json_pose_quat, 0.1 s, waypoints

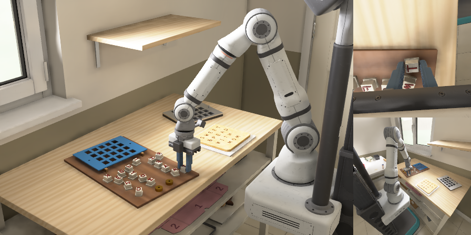R 401 201 31, 0 -1 -100, -99 11 0, 29. Base. Camera -370 1370 834, 52 -76 -40, -82 -57 0
{"arm": {"position": [0.401, 0.201, 0.031], "rotation": [0.003, 0.667, -0.745, 0.001], "gripper": 0.029}, "base": [0.000, 0.000, 0.000]}

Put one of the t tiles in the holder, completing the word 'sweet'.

{}
